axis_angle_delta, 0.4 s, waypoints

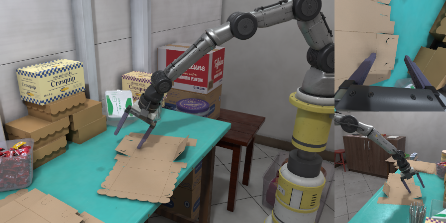R 621 -137 37, 43 -22 -88, 79 -39 48, 80. Camera 732 790 510, -24 -90 -37, -97 25 1

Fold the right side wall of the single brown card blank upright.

position: 0.1 0.1 -1.0; rotation: 0.46 0.89 -0.01 16.8
